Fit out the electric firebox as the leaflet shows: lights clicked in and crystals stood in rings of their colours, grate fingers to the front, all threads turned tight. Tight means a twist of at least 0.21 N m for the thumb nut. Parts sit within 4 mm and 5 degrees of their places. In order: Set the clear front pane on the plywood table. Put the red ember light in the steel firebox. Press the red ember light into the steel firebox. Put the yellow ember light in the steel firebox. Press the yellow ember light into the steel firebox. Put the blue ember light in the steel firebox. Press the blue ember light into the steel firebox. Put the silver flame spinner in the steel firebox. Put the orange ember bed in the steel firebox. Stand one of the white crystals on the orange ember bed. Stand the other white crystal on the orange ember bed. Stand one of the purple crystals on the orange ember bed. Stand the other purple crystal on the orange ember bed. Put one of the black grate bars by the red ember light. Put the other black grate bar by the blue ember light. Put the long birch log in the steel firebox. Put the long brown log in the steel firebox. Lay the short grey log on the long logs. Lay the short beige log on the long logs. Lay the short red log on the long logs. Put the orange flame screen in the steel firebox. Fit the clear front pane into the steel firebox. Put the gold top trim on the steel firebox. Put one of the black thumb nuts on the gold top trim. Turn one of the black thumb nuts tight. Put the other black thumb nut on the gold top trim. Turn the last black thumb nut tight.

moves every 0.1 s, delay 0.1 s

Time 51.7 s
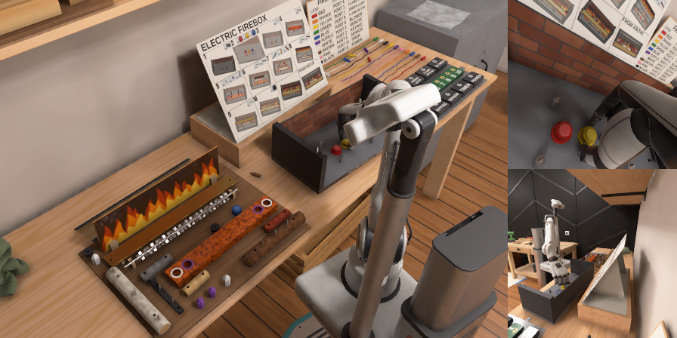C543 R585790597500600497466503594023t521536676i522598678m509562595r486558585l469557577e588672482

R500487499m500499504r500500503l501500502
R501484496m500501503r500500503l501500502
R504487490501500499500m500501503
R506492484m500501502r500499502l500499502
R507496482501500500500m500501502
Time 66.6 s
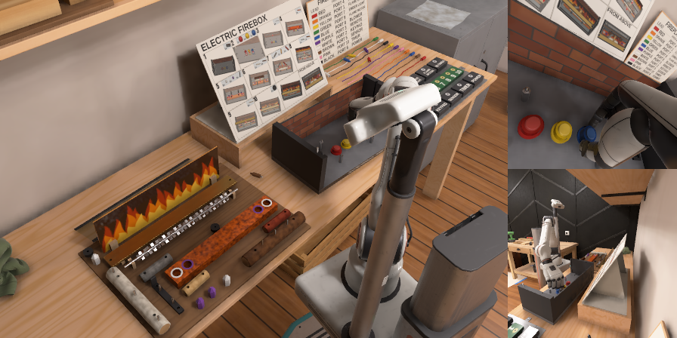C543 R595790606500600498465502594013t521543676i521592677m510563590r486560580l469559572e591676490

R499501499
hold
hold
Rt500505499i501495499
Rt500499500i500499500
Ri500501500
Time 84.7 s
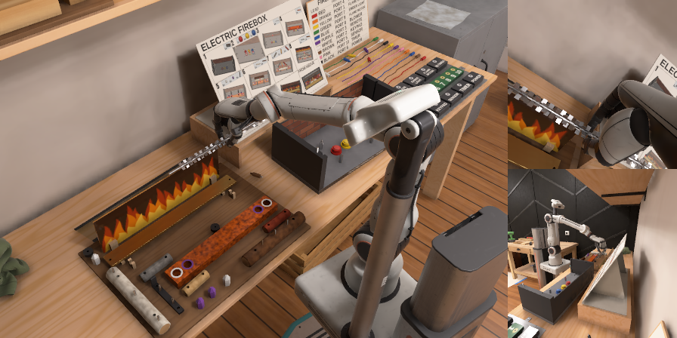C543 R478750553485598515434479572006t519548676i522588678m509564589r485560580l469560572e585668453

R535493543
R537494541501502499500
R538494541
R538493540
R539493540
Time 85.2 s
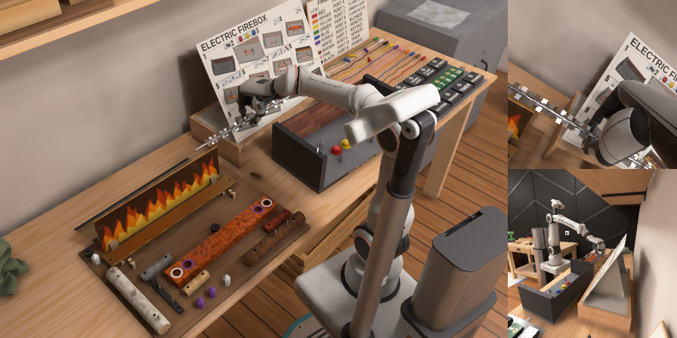C543 R497747576486598515435480573006t519548676i522588678m509564589r485560580l469560572e581668459

R538494538
R539493539
R538493538
R538493537501502500500
R540494538
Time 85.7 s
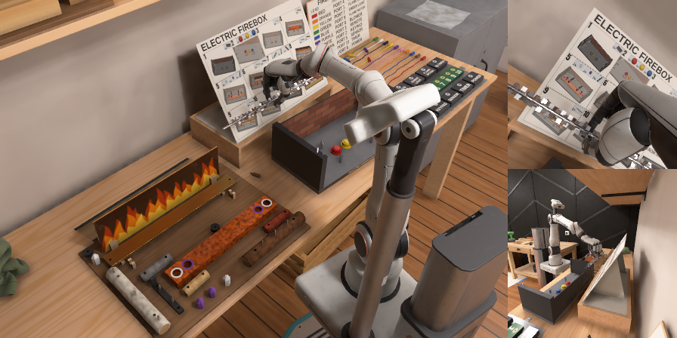C543 R517743598486598515435480573006t519548676i522588678m509564589r485560580l469560572e579669470

R540494536503501501500
R541493534504501503500t502512497i502487496
R542493532506501505500
R543493531507501505500
R545494531509501506500
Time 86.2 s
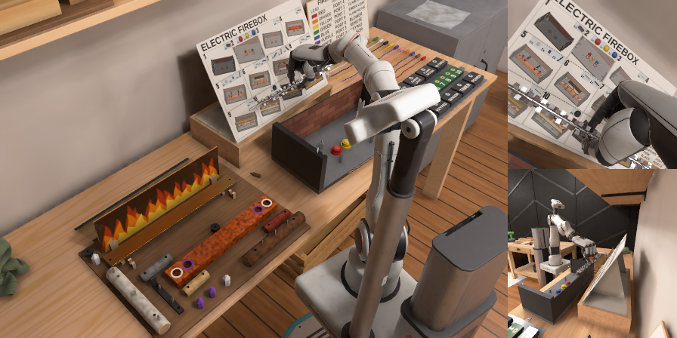C543 R539740619482596520437473573007t519548676i522588678m509564589r485560580l469560572e582673483

R546494529510500508500
R547495527511500509500
R548495527513501511500
R548496525513501512500
R549496524514501512500
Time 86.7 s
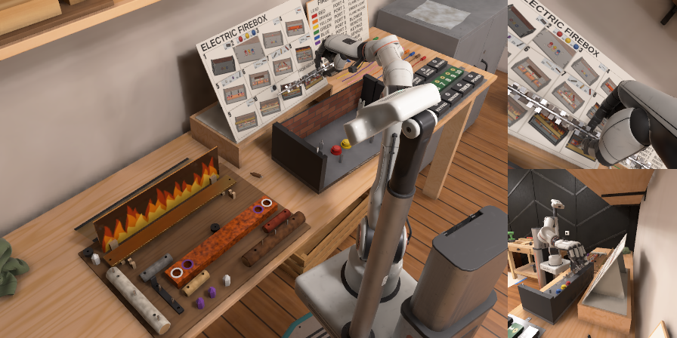C543 R563737637468587537443451566007t519548677i522587678m509564589r485560580l469560572e590678495

R549499524515501512500
R546502524514500512500
R546510524514500512500
R544519523513500512500
R531528516510501509500
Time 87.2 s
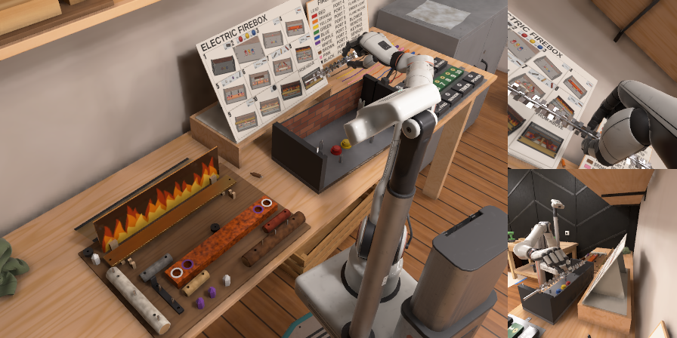C543 R589737652451566557457425550007t519548677i522587678m509564589r485560580l469560572e604690510

R517533509506501505500
R504524502
R499510499501500501500
hold
hold
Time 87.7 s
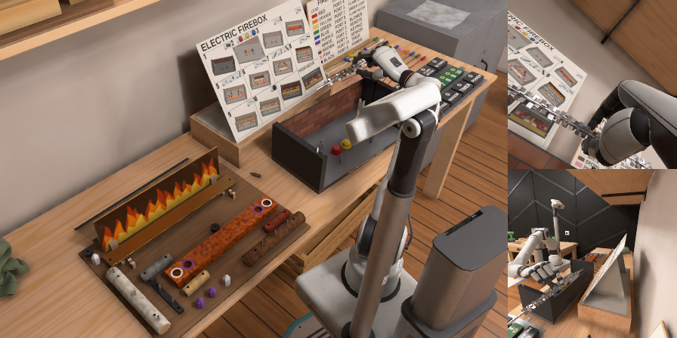C543 R598748658445555563465416542007t519547677i522587678m509564589r485560580l469560572e611702519

hold
hold
hold
R498498497
hold
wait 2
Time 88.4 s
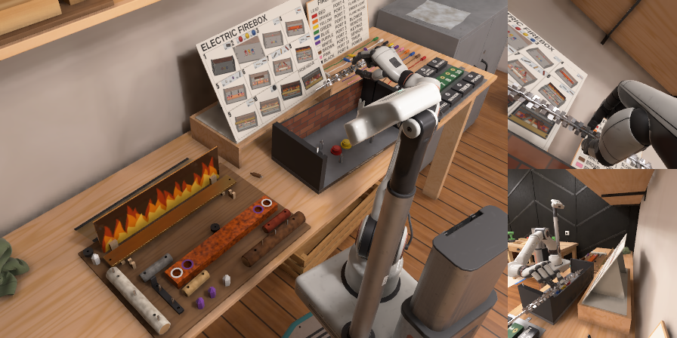C543 R598748657445555563465417542007t519547677i522587678m509564589r485560580l469560572e611701519

B499502500
B497507500
B496512500
R499497497500500500500 B496509500
hold
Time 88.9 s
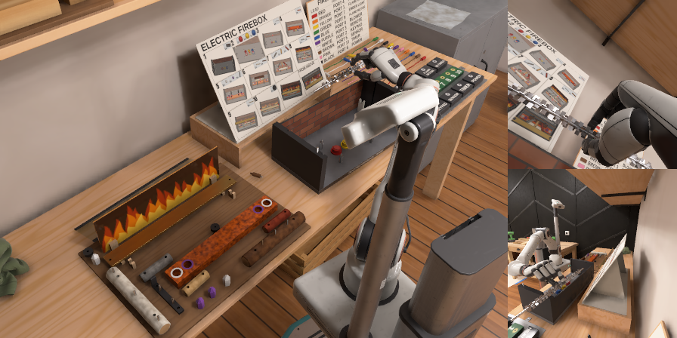C543 R595748654445555563465417542007t519547677i522587678m509564589r485560580l469560572e609701516

B500501500
Rt503514496i502489497 B500502500
B499503500
R499498498 B498503500
B498504500
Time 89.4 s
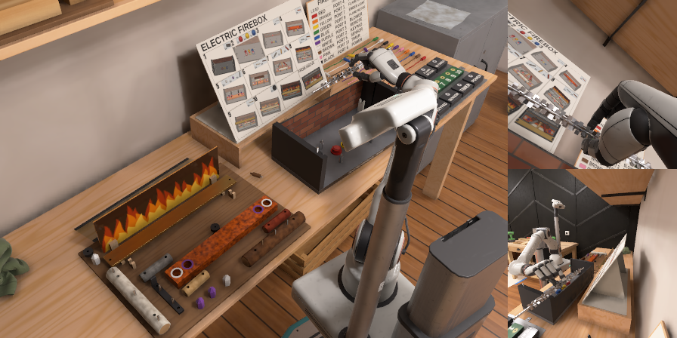C543 R595748653445555563465417542007t519548677i522587678m509564589r485560580l469560572e608701515

B498505500
B498506500
B498507500
B497507500
B497507500
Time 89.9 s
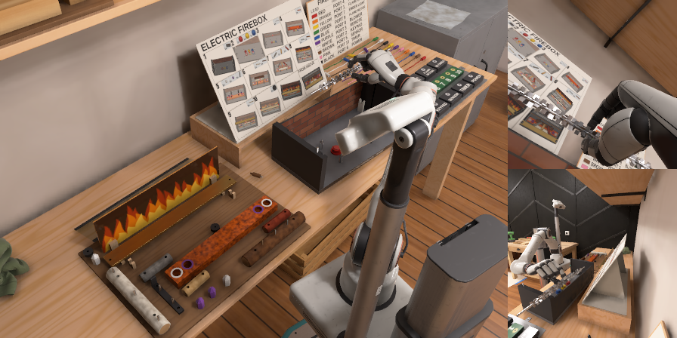C543 R593749650445555563465417543007t519548677i523587678m509564589r485560580l469560572e606701512

B497508500
B497509500
B496509500
B496509500
B496510500
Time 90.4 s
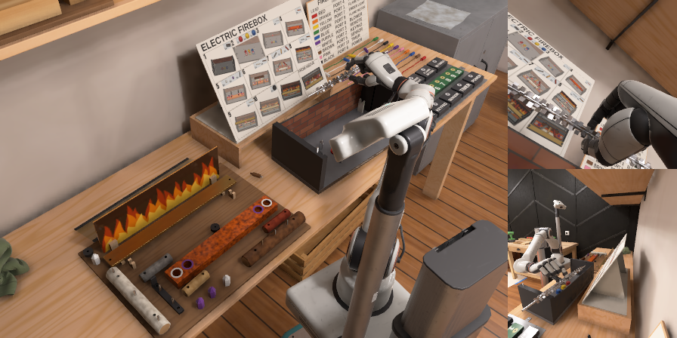C543 R590749646445555563465417542007t519548677i523587678m509564589r485560580l469560572e603701508

B496510500
B496510500
B496510500
B496510500
B496509500
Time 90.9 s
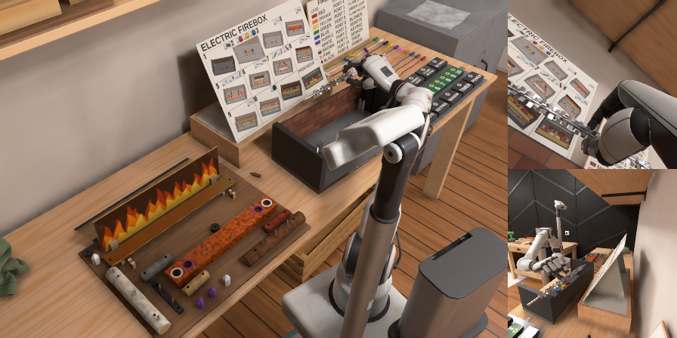C543 R587749641445555563465417542007t519548677i523588678m509564589r485560580l469560572e600701503

B496509500
B496509500
B497509500
B497509500
B497508500
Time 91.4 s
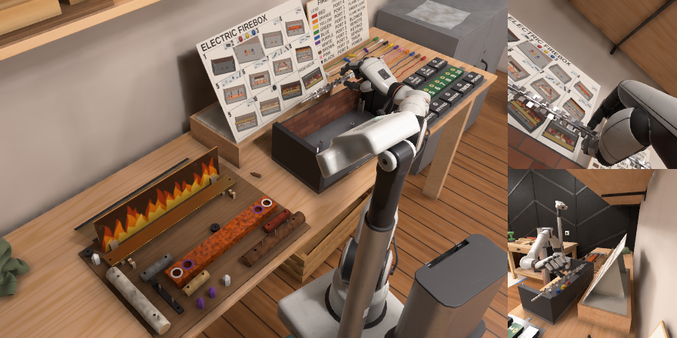C543 R584749637445555563465417542007t519548677i523588678m509564589r485560580l469560572e597701499

B497507500
B497507500
B497507500
B498506500
B498504500
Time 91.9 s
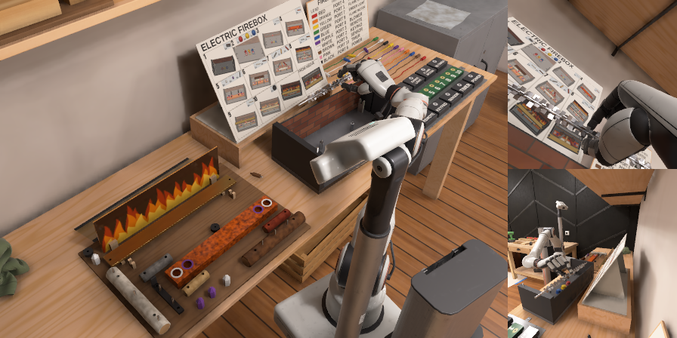C543 R581749633445555563465417542007t519548677i523587678m509564589r485560580l469560572e594701495

B498503500
B499503500
B500503500
hold
hold
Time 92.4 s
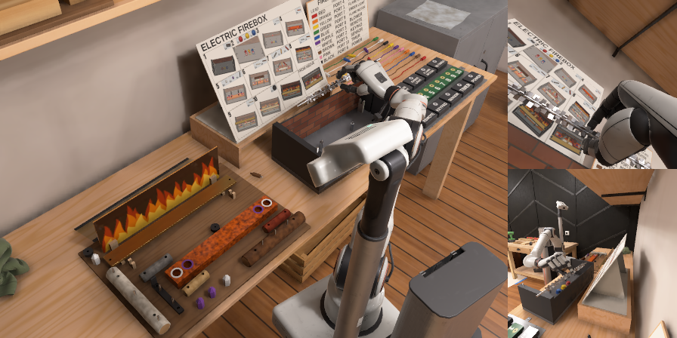C543 R580749632445555563465417543007t519548677i523588678m509564589r485560580l469560572e593701494

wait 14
Rr501500500l499500500
Rt503514496i501489497r501501499
hold
hold
Rl501500500
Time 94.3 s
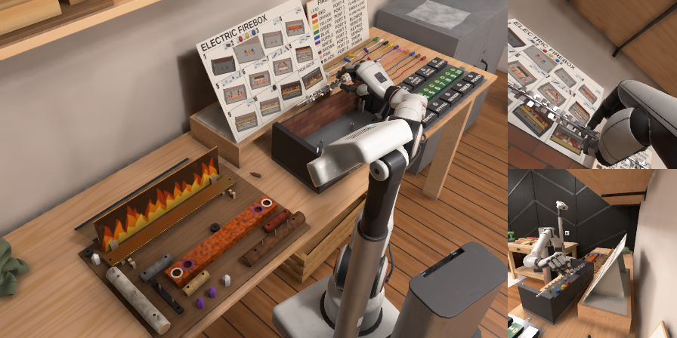C543 R580749632445555563465417543007t520548677i522588678m509564589r486561579l467560572e593701494

Rr501500500e500502499
R500497498r499500500e499505498
Re499508497
Re498511496
Re498512496
